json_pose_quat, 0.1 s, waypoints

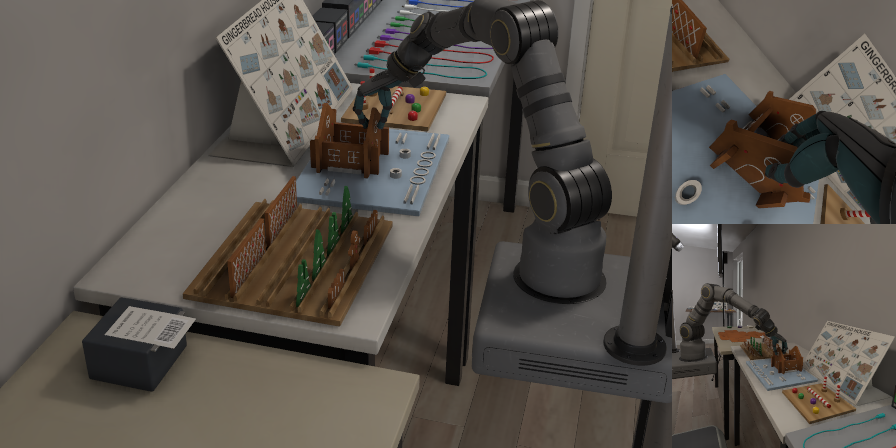R 452 -328 944, 1 0 -100, 100 1 1, 15, tips 12 26 105, 18 54 105, 3 53 105. Base. Camera 52 1358 1734, 24 -83 -51, -96 -26 -2
{"arm": {"position": [0.452, -0.328, 0.944], "rotation": [0.000, 0.705, 0.709, 0.004], "gripper": 0.015, "thumb": [0.012, 0.026, 0.105], "index": [0.018, 0.054, 0.105], "middle": [0.003, 0.053, 0.105]}, "base": [0.000, 0.000, 0.000]}

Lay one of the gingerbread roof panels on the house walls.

{"arm": {"position": [0.452, -0.328, 0.967], "gripper": 0.020, "thumb": [0.012, 0.023, 0.104], "index": [0.018, 0.057, 0.105], "middle": [0.003, 0.056, 0.105]}}
